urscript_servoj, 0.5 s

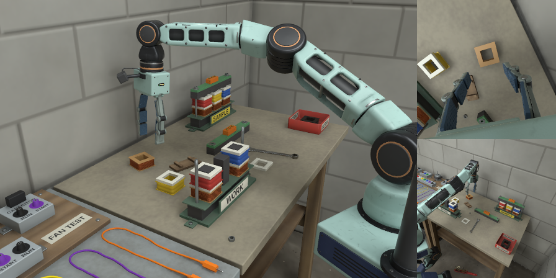R joints -2 61 62 49 -47 87 -53, 621 285 98, -1 8 -100, 99 11 0, 76. Torso joints 220. Base. Camera -319 717 530, 76 -51 -40, -56 -83 0
servoj([-0.0293, 1.0654, 1.0784, 0.8600, -0.8144, 1.5238, -0.9267])
rq_move(115)
set_torso([0.220])
set_base([0.000, 0.000, 0.0000])

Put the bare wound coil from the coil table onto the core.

servoj([-0.1109, 1.1106, 1.0467, 0.7893, -0.8263, 1.5066, -0.9013])
